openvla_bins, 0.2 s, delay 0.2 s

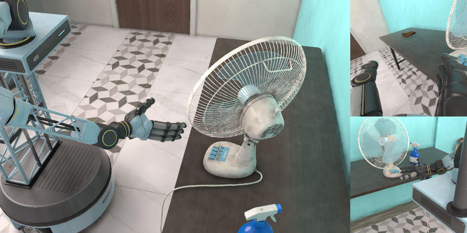R -42 -1 1297, 72 -24 65, 62 64 -45, 152, tips 0 -92 176, 30 90 178, 0 90 178, -30 91 178. Camera 976, -1 -75 -66

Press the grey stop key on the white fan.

done
